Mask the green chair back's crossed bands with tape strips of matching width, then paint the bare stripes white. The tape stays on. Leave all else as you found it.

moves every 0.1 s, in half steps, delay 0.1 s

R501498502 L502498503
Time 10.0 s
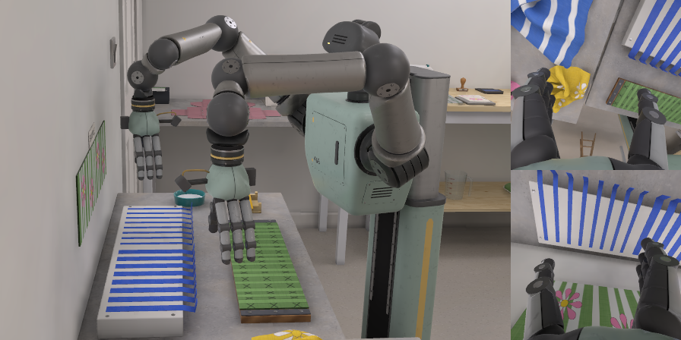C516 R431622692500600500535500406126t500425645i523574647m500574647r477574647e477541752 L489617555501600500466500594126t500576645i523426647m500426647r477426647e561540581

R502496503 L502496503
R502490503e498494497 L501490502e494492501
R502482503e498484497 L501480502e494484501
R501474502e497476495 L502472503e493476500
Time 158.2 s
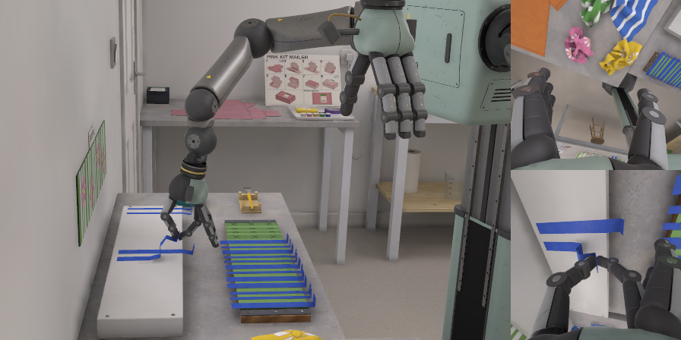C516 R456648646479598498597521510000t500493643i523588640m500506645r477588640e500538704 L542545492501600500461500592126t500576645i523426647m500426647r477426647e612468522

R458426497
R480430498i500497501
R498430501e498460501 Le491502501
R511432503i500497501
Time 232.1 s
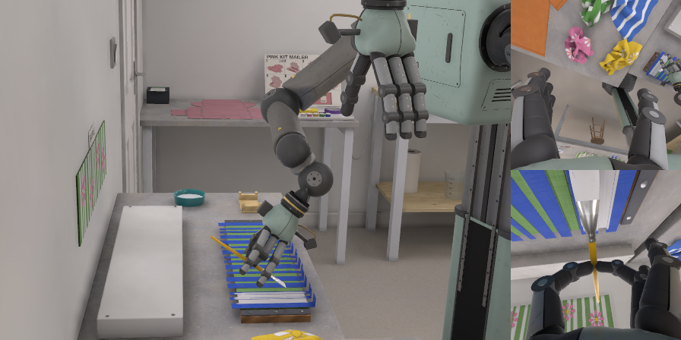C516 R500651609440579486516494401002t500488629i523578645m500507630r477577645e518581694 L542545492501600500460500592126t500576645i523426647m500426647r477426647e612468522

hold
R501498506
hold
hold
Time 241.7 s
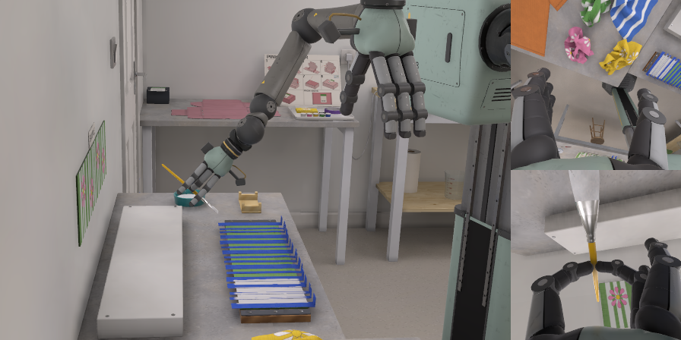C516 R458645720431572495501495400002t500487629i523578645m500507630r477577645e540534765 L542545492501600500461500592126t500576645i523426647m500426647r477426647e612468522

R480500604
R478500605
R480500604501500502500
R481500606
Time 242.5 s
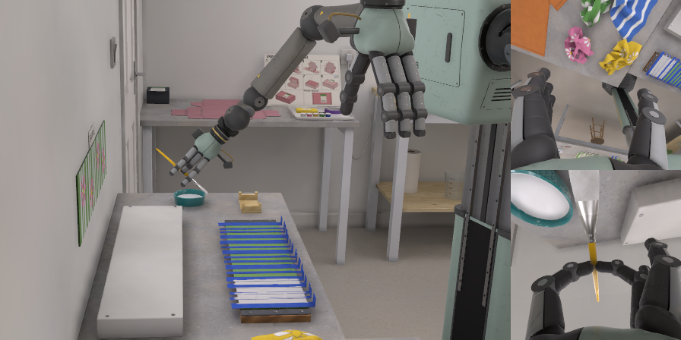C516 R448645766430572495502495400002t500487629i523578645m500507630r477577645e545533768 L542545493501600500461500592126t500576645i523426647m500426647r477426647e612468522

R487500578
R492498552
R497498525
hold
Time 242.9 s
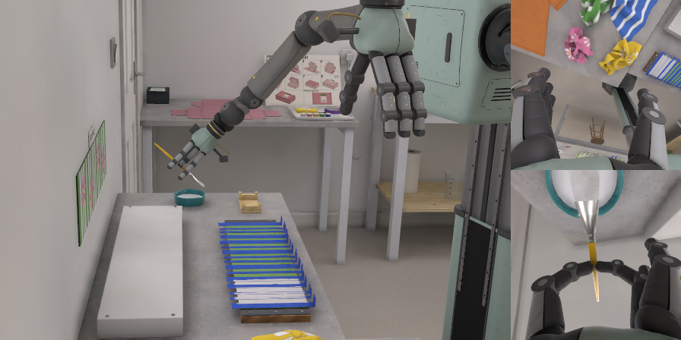C516 R444646783430572495502495400002t500487629i523578645m500507630r477577645e542536766 L542545493501600500461500592126t500576645i523426647m500426647r477426647e612468522

R502496499
hold
hold
hold
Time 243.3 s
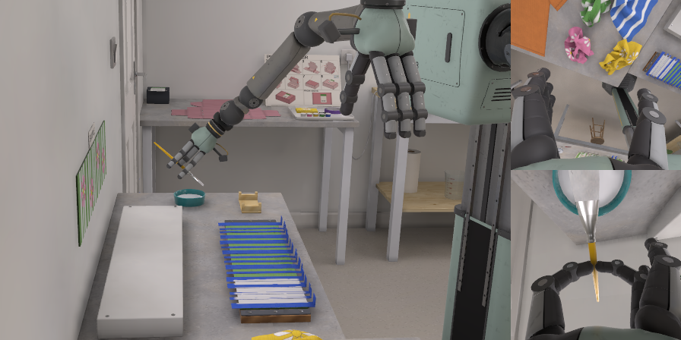C516 R444646785430572496501495400002t500487629i523578645m500507630r477577645e541537766 L542545493501600500460500592126t500576645i523426647m500426647r477426647e612468522

hold
hold
R504496495
hold
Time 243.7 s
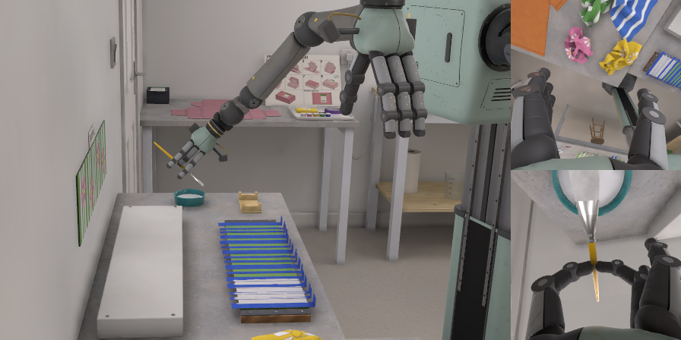C516 R444646785430572496501495400002t500487629i523578645m500507630r477577645e541537766 L542545493501600500461500592126t500576645i523426647m500426647r477426647e612468522

hold
R502498499
hold
R500498500
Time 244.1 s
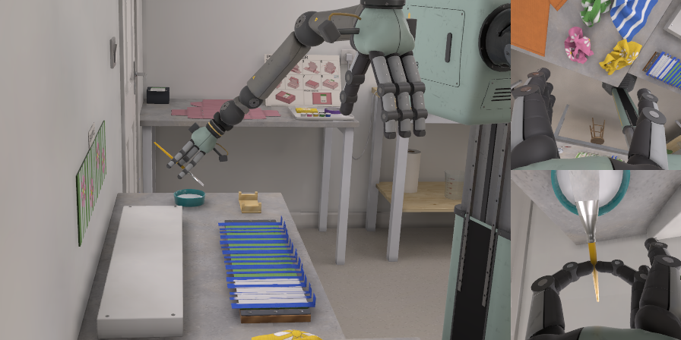C516 R444646784430572496501495400002t500487629i523578645m500507630r477577645e541537766 L542545493501600500460500592126t500576645i523426647m500426647r477426647e612468522

R483502506
R464508510
R459524509
R465542508
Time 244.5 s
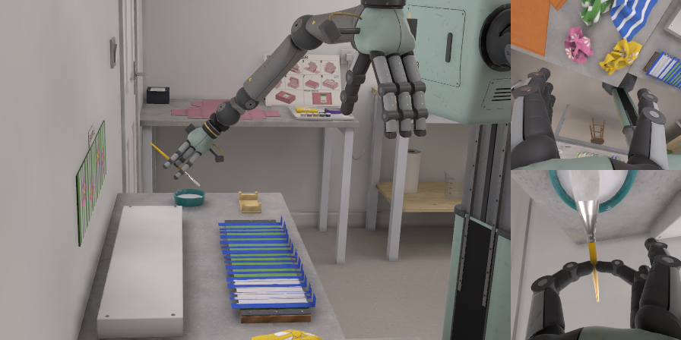C516 R440647785430571495501495400002t500487629i523578645m500507630r477577645e538540763 L542545493501600500460500592126t500576645i523426647m500426647r477426647e612468522

R480546503
R496540500
R504522500
hold
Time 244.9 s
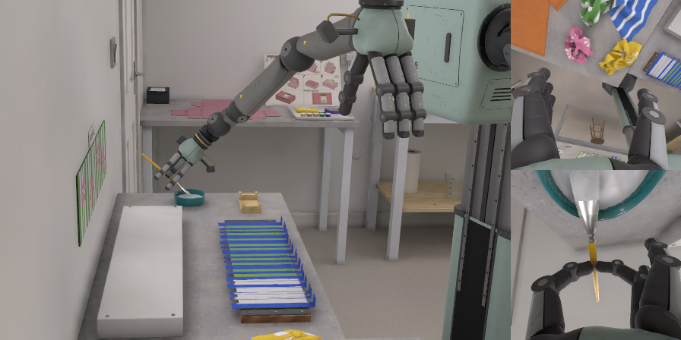C516 R434657787430572495501495400002t500487629i523578645m500507630r477577645e532555754 L542545493501600500461500592126t500576645i523426647m500426647r477426647e612468522

hold
R502494499
R500484500
R502472499
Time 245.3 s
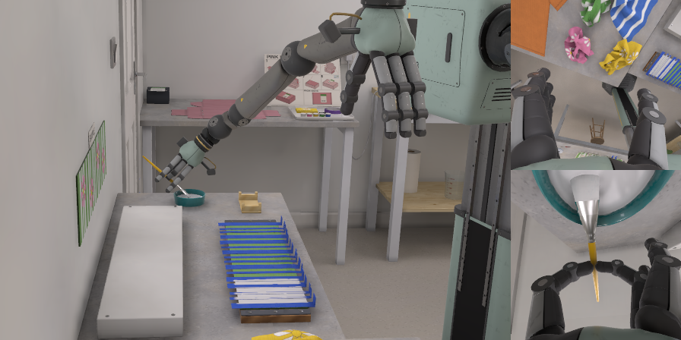C516 R435657787430571496501495400002t500487629i523578645m500507630r477577645e532556753 L542545493501600500460500592126t500576645i523426647m500426647r477426647e612468522

R504466500e495460515
R504466500
R503474498
R503482498499500498500
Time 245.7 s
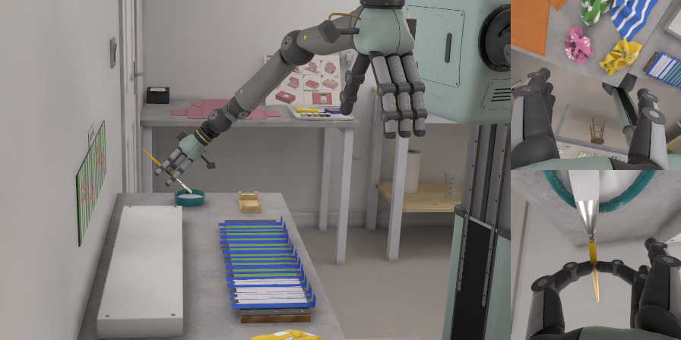C516 R435652787430571496501495400002t500487629i523578645m500507630r477577645e532548756 L542545493501600500460500592126t500576645i523426647m500426647r477426647e612468522

R502486499
R502486496
R507480484
R511474465
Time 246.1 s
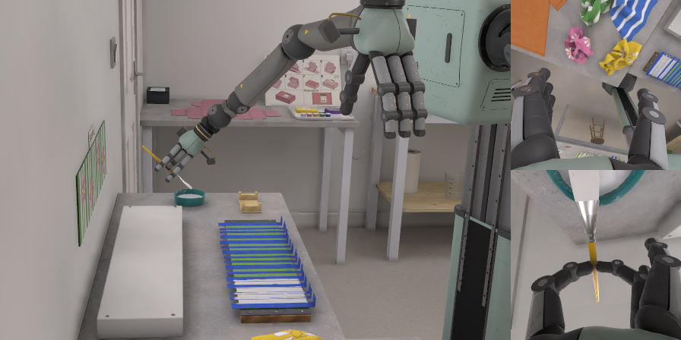C516 R435649786431572495501495400002t500487629i523578645m500507630r477577645e533545758 L542545493501600500460500592126t500576645i523426647m500426647r477426647e612468522

R522476437
R532480415500498500500
R540488405500496500500
R542494401501496497500
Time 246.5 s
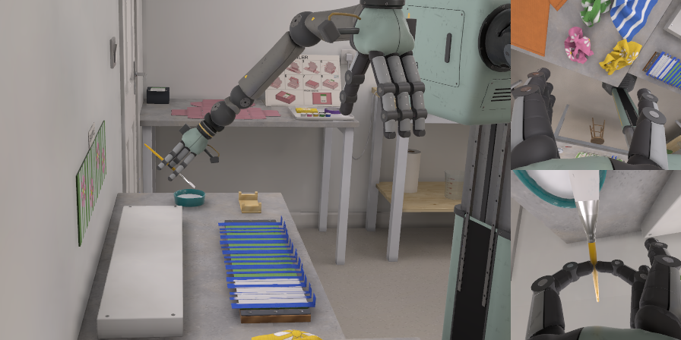C516 R439645774431572495501495400002t500487629i523578645m500507630r477577645e539536765 L542545493501600500461500592126t500576645i523426647m500426647r477426647e612468522

R543498403501496497500
R543498403499496498500
R543498403499496498500
R543498403499496498500
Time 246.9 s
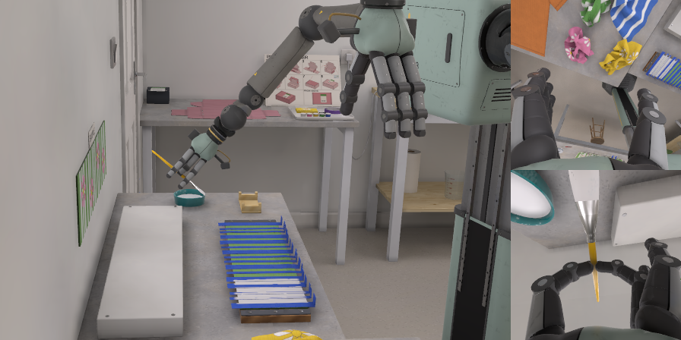C516 R448645753432573494504495400002t500487629i523578645m500507630r477577645e545532768 L542545493501600500460500592126t500576645i523426647m500426647r477426647e612468522

R545498402499496498500
R546498403500498496500
R543498403500498496500
R542498404499496498500
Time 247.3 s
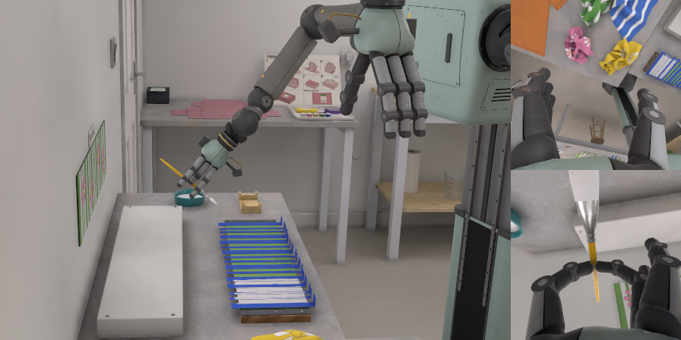C516 R458645732434575492506495400002t500487629i523578645m500507630r477577645e545532768 L542545493501600500461500592126t500576645i523426647m500426647r477426647e612468522

R545500404499496498500
R545500402499496498500
R545498402499496498500
R543498406501496497500
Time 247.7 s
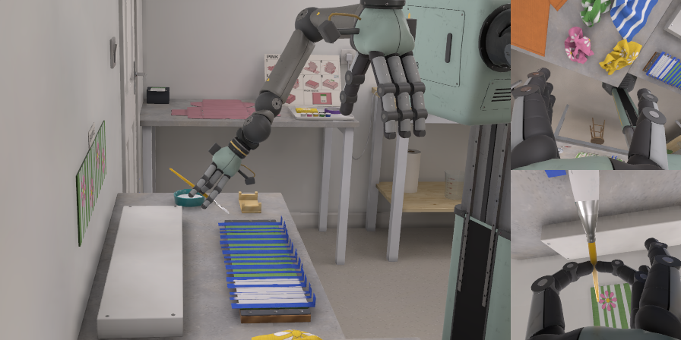C516 R467645710435575490509494401002t500487629i523578645m500507630r477577645e541534766 L542545493501600500461500592126t500576645i523426647m500426647r477426647e612468522

R545500404
R543500403501498497500e450522460
R545498404499496498500e450526453
R543498406499496498500e451526450
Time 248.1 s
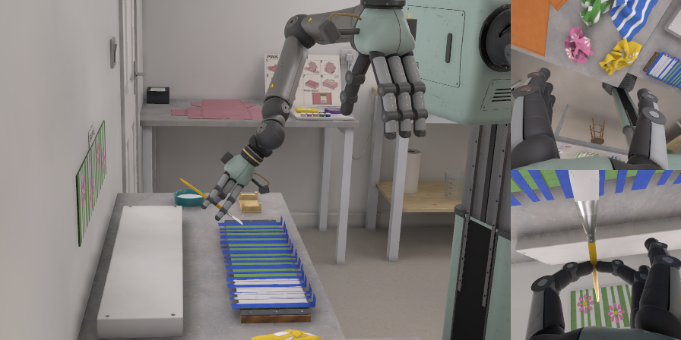C516 R476645689437577489511495401002t500487629i523578645m500507630r477577645e532539759 L542545492501600500461500592126t500576645i523426647m500426647r477426647e612468522

R546502406501498497500
R543498406501498497500
R545498404501496497500
R547500405
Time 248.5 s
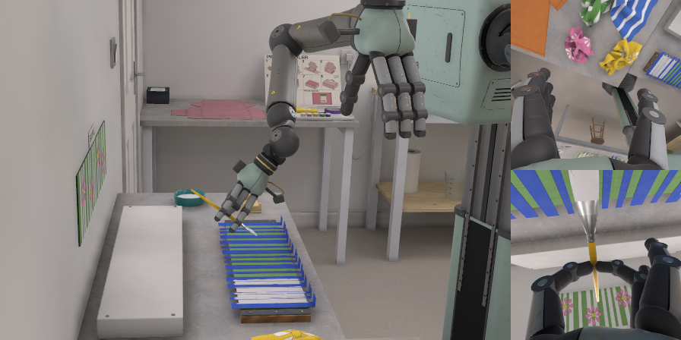C516 R485645668438578488513495401002t500487629i523578645m500507630r477577645e522546748 L542545492501600500461500592126t500576645i523426647m500426647r477426647e612468522

R549506409499498498500
R554510415501498497500e480570425
R556516430e492572434
R559522443e503570444
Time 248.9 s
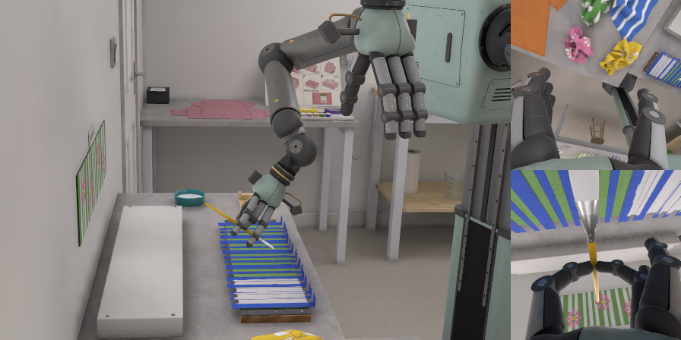C516 R496646648440578486515494401002t500487629i523578645m500507630r477577645e516558732 L542545492501600500461500592126t500576645i523426647m500426647r477426647e612467522

R552522459500500500500e507556458
R537516472e507536470
R520508487e504518483
R508502498e499504494
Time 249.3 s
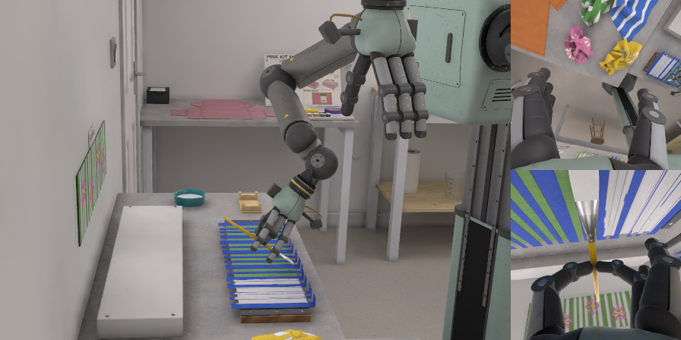C516 R506651638440579486515494401002t500487629i523578645m500507630r477577645e517570722 L542545492501600500461500592126t500576645i523426647m500426647r477426647e612468522

R501500502e497498499
Re498500501
hold
hold
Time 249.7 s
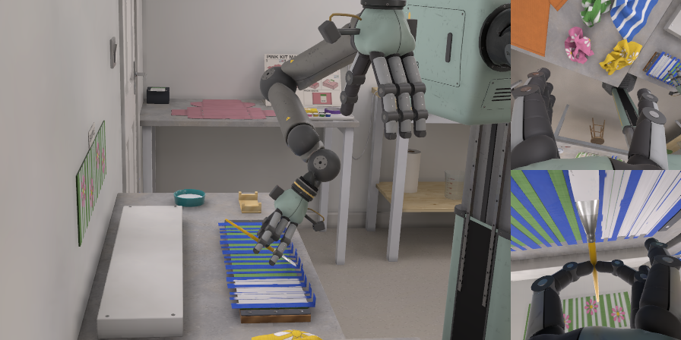C516 R507651637440579486515494401002t500487629i523578645m500507630r477577645e517571721 L542545492501600500461500592126t500576645i523426647m500426647r477426647e612468522

hold
hold
hold
R500500504
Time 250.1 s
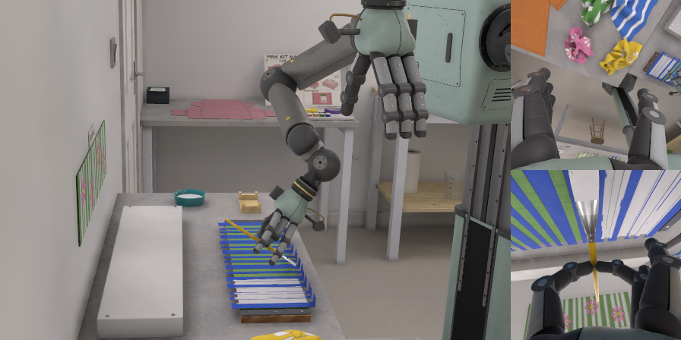C516 R507651637440579486515494401002t500487629i523578645m500507630r477577645e517571721 L542545492501600500460500592126t500576645i523426647m500426647r477426647e612468522

hold
hold
hold
R512512504
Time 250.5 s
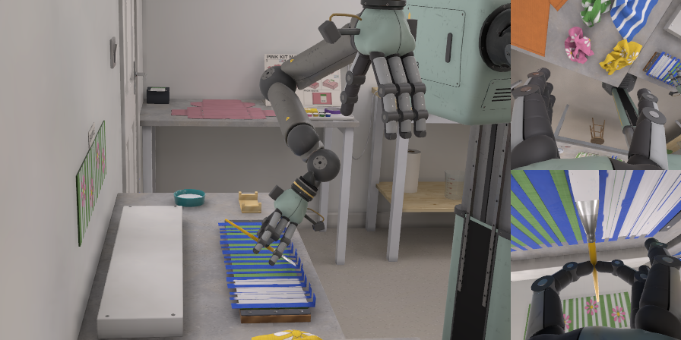C516 R507651637440579486515494401002t500487629i523578645m500507630r477577645e517570722 L542545492501600500461500592126t500576645i523426647m500426647r477426647e612468522

R519524507
R509530504
R500530500
R487518501
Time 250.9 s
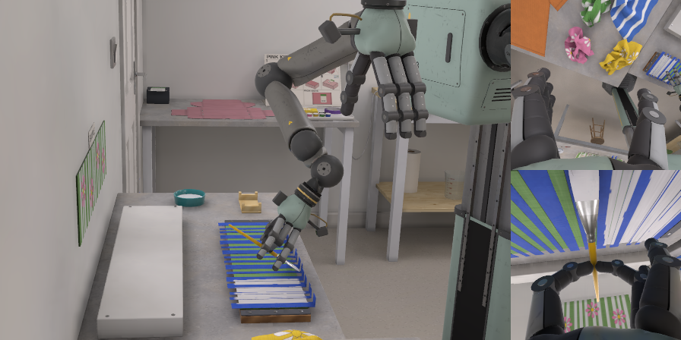C516 R509656638440578486515494401002t500487629i523578645m500507630r477577645e513567717 L542545492501600500461500592126t500576645i523426647m500426647r477426647e612468522

R477506500
R462500500
R450500498
R441498496
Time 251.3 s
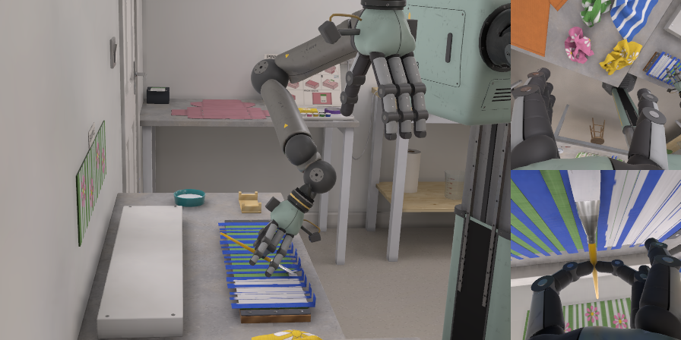C516 R504658637440579486515494401002t500487629i523578645m500507630r477577645e511565715 L542545492501600500461500592126t500576645i523426647m500426647r477426647e612468522

R435498493
R435498493e488480491
R436498495
R435496493
